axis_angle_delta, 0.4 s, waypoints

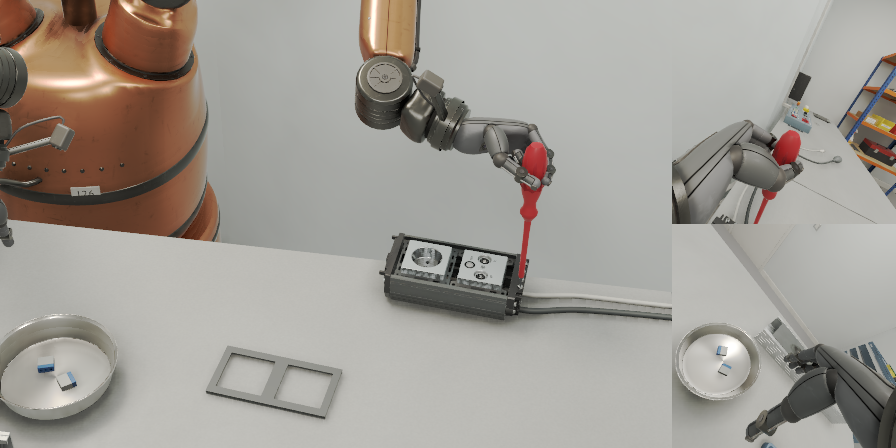R 595 112 143, 0 0 -100, 100 0 0, 81, tips 13 -10 103, 18 89 104, 3 90 105, -11 90 102. L 427 714 215, 78 55 -28, 57 -82 0, 1, tips 17 -29 103, 15 -45 103, 6 -40 52, -9 -35 49. Camera 1452 640 987, -76 -12 -64, -16 99 0

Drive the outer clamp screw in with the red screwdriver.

right position: 0.1 0.1 0.0; rotation: -0.64 0.36 -0.68 0.1
left position: 0.3 -0.3 -0.7; rotation: 0.00 0.00 -1.00 35.4; gripper: 0.0; thumb: 0.1 -3.6 -2.2; index: 0.6 2.9 -1.9; middle: 0.0 0.1 0.1; ring: 0.0 -0.1 -0.2
